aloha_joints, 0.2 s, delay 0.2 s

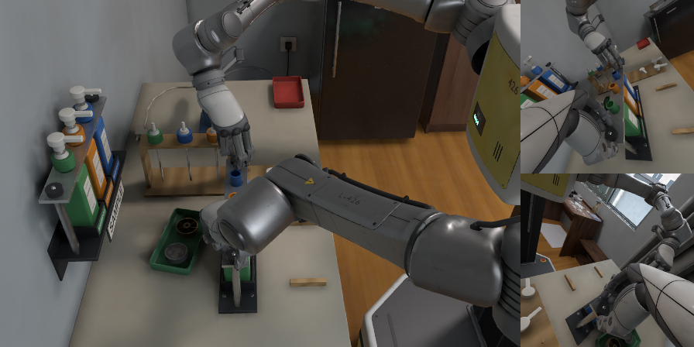R joints 91 44 -77 86 134 -67 -64, 621 -24 958, -2 5 -100, -45 89 5, 30, tips 15 28 134, 26 74 135, 7 74 135, -11 45 65. L joints 96 77 -97 114 115 -35 -19, 621 231 957, 2 -4 -100, -45 89 -4, 28, tips 15 -28 134, 26 -73 135, 5 -72 135, -11 -44 65. Torso joints 638. Base. Camera 575 807 1638, 0 -75 -66, -100 2 -2
[1.676, 1.350, -1.696, 1.989, 2.002, -0.613, -0.330, 0.27, 0.015, -0.028, 0.134, 0.026, -0.073, 0.135, 0.005, -0.072, 0.135, -0.011, -0.044, 0.065, 1.586, 0.770, -1.347, 1.509, 2.331, -1.177, -1.121, 0.29, 0.015, 0.028, 0.134, 0.026, 0.074, 0.135, 0.007, 0.074, 0.135, -0.011, 0.045, 0.065, 0.638, 0.000, 0.000, 0.000]

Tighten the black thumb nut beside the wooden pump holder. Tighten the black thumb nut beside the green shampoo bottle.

[1.783, 1.376, -1.901, 2.116, 1.591, -0.453, 0.219, 0.28, 0.015, -0.028, 0.134, 0.026, -0.073, 0.135, 0.006, -0.073, 0.136, -0.011, -0.043, 0.070, 1.570, 0.683, -1.298, 1.375, 2.348, -1.387, -1.322, 0.28, 0.015, 0.028, 0.135, 0.025, 0.073, 0.135, 0.007, 0.074, 0.135, -0.011, 0.043, 0.070, 0.638, 0.000, 0.000, 0.000]
